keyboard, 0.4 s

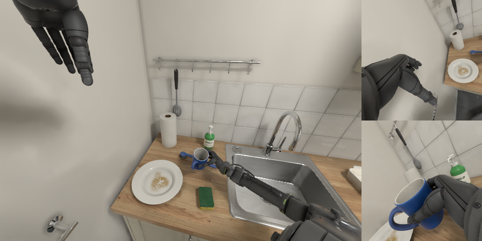R 104 530 520, -97 19 15, 10 -23 97, 71, tips 12 -7 104, 18 77 105, 3 77 106, -11 77 102, -23 74 92. L -156 43 233, 0 100 0, 52 0 -85, 81, tips 13 10 103, 18 -89 104, 3 -90 105, -11 -90 102, -24 -88 86. Camera 663, 0 50 86, 100 0 0

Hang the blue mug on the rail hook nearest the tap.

R> d40 r45 w19 i7 e7 j9 x15
